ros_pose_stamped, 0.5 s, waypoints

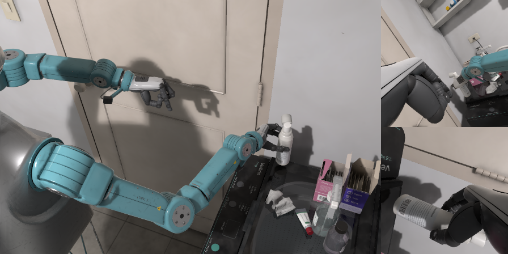R 567 -621 122, 34 -82 -46, 92 39 0, 39, tips 16 20 124, 21 74 125, 4 73 125. L 445 -274 278, 1 -57 -82, -37 76 -53, 0, tips 21 -44 80, 17 -47 124, 6 -43 75. Camera -331 -714 1090, 63 30 -71, 38 -92 -5
right_pose: {position: {x: 0.5670, y: -0.6214, z: 0.1218}, orientation: {x: 0.472, y: 0.713, z: -0.287, w: 0.432}}
right_gripper: {position: 0.0386}
right_thumb: {thumb_x: 0.0159, thumb_y: 0.0200, thumb_z: 0.1242}
right_index: {index_x: 0.0208, index_y: 0.0741, index_z: 0.1254}
right_middle: {middle_x: 0.0043, middle_y: 0.0732, middle_z: 0.1252}
left_pose: {position: {x: 0.4451, y: -0.2743, z: 0.2783}, orientation: {x: 0.182, y: -0.938, z: 0.293, w: 0.049}}
left_gripper: {position: 0.0000}
left_thumb: {thumb_x: 0.0208, thumb_y: -0.0440, thumb_z: 0.0803}
left_index: {index_x: 0.0174, index_y: -0.0467, index_z: 0.1242}
left_middle: {middle_x: 0.0062, middle_y: -0.0433, middle_z: 0.0745}

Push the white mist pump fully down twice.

right_pose: {position: {x: 0.5356, y: -0.5166, z: 0.1620}, orientation: {x: 0.387, y: 0.762, z: -0.235, w: 0.462}}
right_gripper: {position: 0.0240}
right_thumb: {thumb_x: 0.0199, thumb_y: 0.0612, thumb_z: 0.1081}
right_index: {index_x: 0.0200, index_y: 0.0461, index_z: 0.1164}
right_middle: {middle_x: 0.0048, middle_y: 0.0576, middle_z: 0.1201}
left_pose: {position: {x: 0.4539, y: -0.2756, z: 0.2847}, orientation: {x: 0.186, y: -0.937, z: 0.295, w: -0.009}}
left_thumb: {thumb_x: 0.0212, thumb_y: -0.0443, thumb_z: 0.0801}
left_index: {index_x: 0.0174, index_y: -0.0480, index_z: 0.1248}
left_middle: {middle_x: 0.0062, middle_y: -0.0433, middle_z: 0.0744}
